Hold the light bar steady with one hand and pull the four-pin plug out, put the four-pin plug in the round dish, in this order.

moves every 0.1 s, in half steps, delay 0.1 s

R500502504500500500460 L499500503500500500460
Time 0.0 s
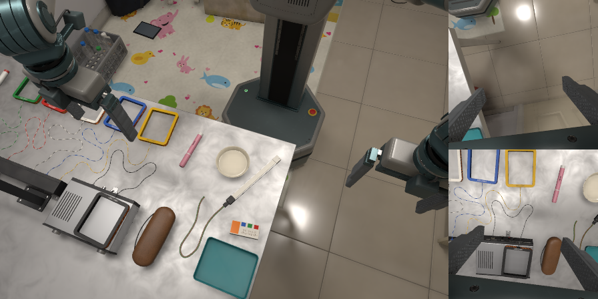C564 R433630328500600500591500459128e420577411 L578648293500600500591500459128e650592338

R511510496498502501460 L489506511496502501460
R531524486495506504460 L473512525493506505460
R555542471490512508460 L453524541488512509460
R579556460485518510460 L436532556483516513470
R593568451483520511460 L422538565480520516500
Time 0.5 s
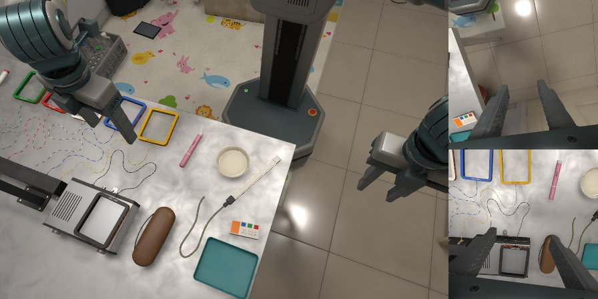C564 R438634325498600498590501456088e421578410 L574650296497600496590501456044e650593339

R603574444481522513460 L412540573478522517500
R605578444481522513460 L407542577477524517500e496510495
R609576442480522514484e566512441 L406544580477524517500
R607578443479524512500e573514439 L407542582477524519500
R608578445479524512500 L405542582477524519500
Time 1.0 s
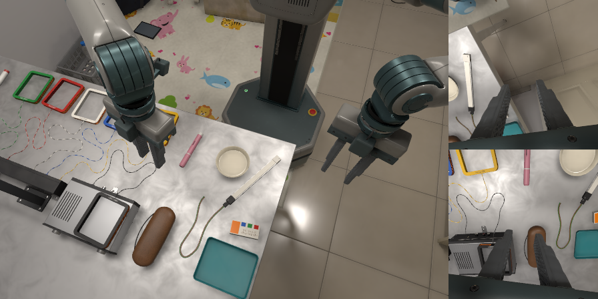C564 R458648314487598487582503443036e429580402 L558658309486597482582502443044e651596338

R607578443479524512500 L405544582477524519500
R607578443480522514500 L404548581477526519500
R605582448480522514500 L404554574477526519500
R600588454480522514500 L407564567477524519500
R592596466483520511500 L416574555480520516500
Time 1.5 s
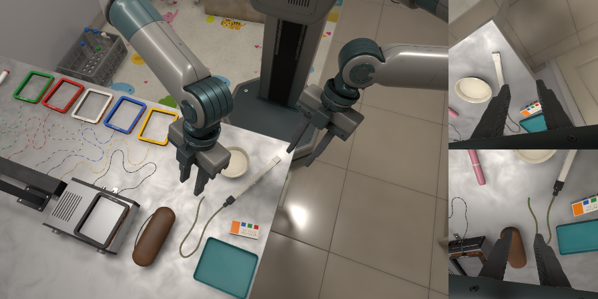C564 R478663303475594478572502430036e446584389 L540667324471591471572501431044e644600334

R582604478486514507500 L427582540485516512500e438554472
R564604493 L443582524e450550476
R548594503 L459576509e460544483
R529570508 L474558503
R516542509 L487536500
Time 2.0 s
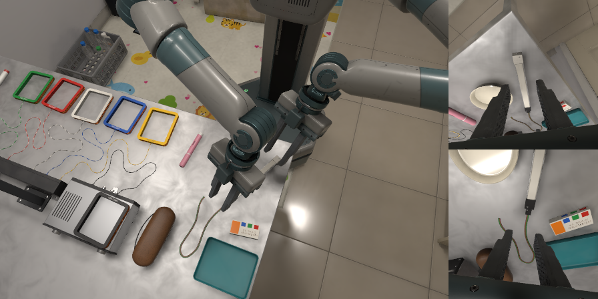C564 R491682299469591474566500425036e460594380 L528682329463587467566500425044e634610329

hold
hold
hold
R499502503
hold
hold
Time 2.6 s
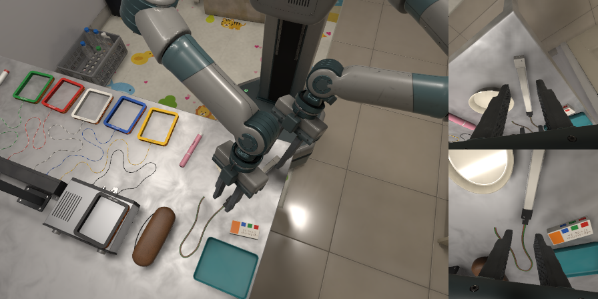C564 R493685299470591473566500425036e461597379 L527685329463587467566500425044e632612328

hold
R498500505 L498502505
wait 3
L499500503
hold
hold
R501516502 L499516503
R501532502 L500532500
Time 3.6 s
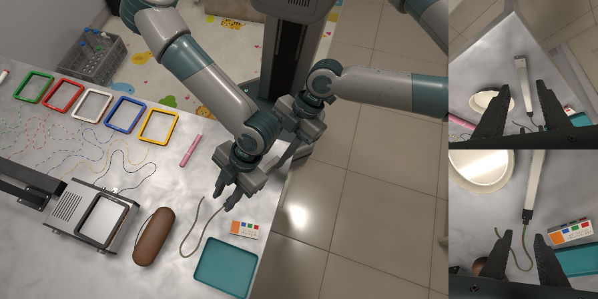C564 R493685300470591473566500425036e461597379 L527685329463587467566500425044e632613328

R501544502500502500500 L500544500
R501544502 L500544500
R501536502 L498536501
R501528502498500501500 L500530504
R499518503
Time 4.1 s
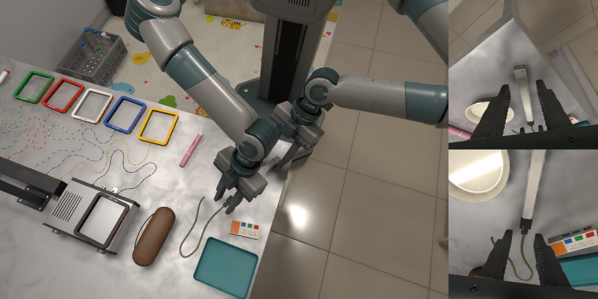C564 R493692299469591474565500424036e462601378 L527692329463587467566500425044e632617328

R499510503 L500512504
hold
hold
hold
hold
R499500503500500500464 L499500503500500500460
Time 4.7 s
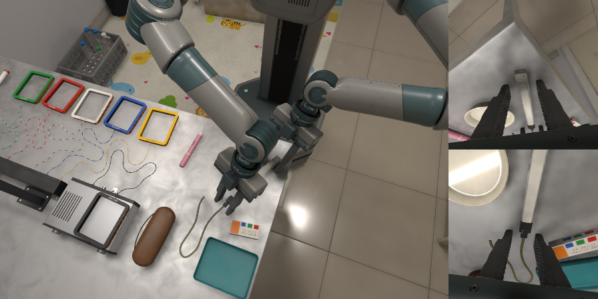C564 R493694299469591473566500424036e462602378 L527694329463587467566500425044e631619328

L499500503500500500460
L501500502500500500477
hold
hold
L499500503
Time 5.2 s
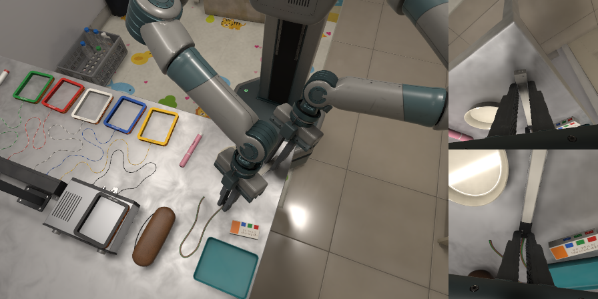C564 R493694299469591473566500424010e462602378 L527694329462587467566500425017e631619328

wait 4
R496502501
R493502498
R490502495
R486500492
R483500489
R480500486
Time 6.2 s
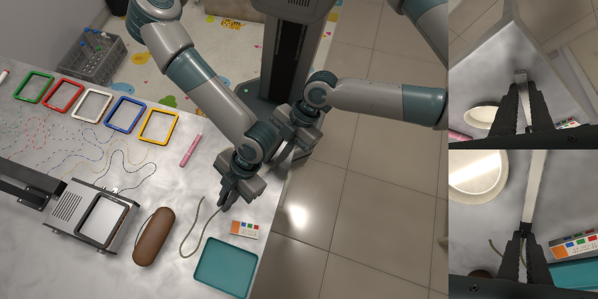C564 R493694299470592474566500425010e462603378 L526694328463587467566500425017e631619328

R477502485
R481502488
R486502490
hold
R496500500
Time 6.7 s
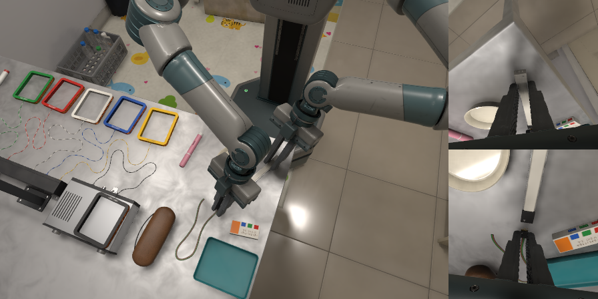C564 R489694296469591473566500424010e462604378 L527694329463587467566500425017e631619328

hold
hold
hold
R499488503 L499502503500500500527
R499476503 L499496503
R500462504 L501472502
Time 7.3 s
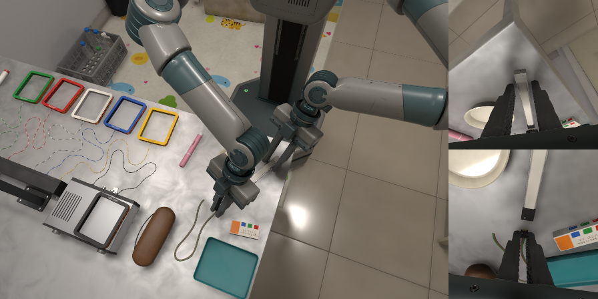C564 R488693295469591473566500424010e461604378 L527694329463587467566500425042e631619328

R501454508 L506442498
R504446516 L526420484
R508444527500502500500 L548414467e569440525
R512448543500504500500 L571424450e593450538
R517456558 L586434440e605456548
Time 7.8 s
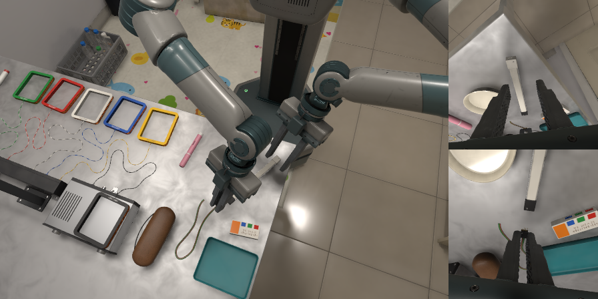C564 R489684297469591473565500424010e460598379 L531682326463587467566500425044e636612330

R522470575502504499500e485452516 L594444433
R526482586502504499500 L596448430
R528492598502506499500 L594450433
R531500606502506499500 L590454437
R533510611502506499500 L578460445
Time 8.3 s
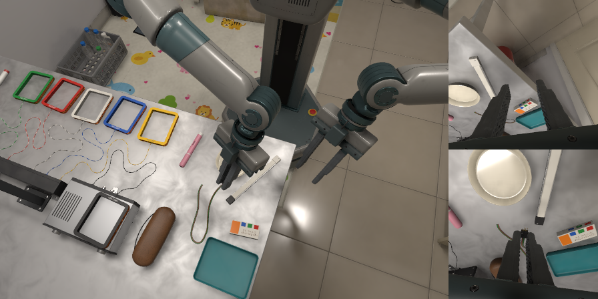C564 R494679312468591474563500423010e457589383 L549671312462587468566500425044e656606340

R532518610502506499500 L562468455
R528528598502506499500 L543480471
R523532579 L522490485
R513526553
hold
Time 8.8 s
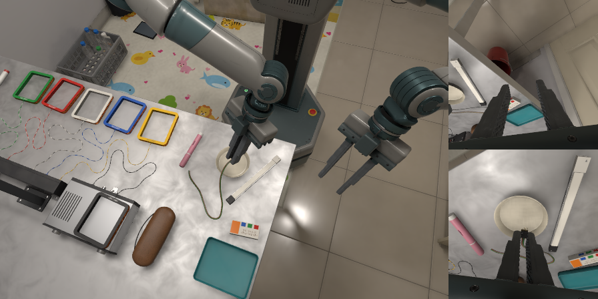C564 R500683330468591475561500420010e455586385 L559666305462587468566500425044e667606346

hold
hold
hold
hold
R501516504
R501532504
